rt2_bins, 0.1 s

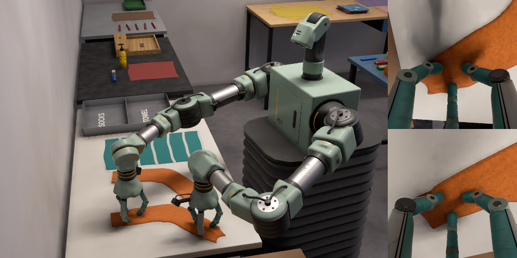R 648 -33 16, 1 0 -100, -45 90 0, 36, tips 0 -25 147, 23 13 146, -23 13 147. L 440 110 16, 0 0 -100, 47 -88 0, 36, tips 0 25 147, 23 -13 147, -23 -13 147. Base. Camera 823 1191 977, -28 -84 -47, -95 32 -2

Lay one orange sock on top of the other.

0 127 128 128 128 128 128 205 128 130 128 127 127 128 129 127 128 128 128 128 128 128 128 207 128 127 128 127 129 128 129 129 128 128 128 128
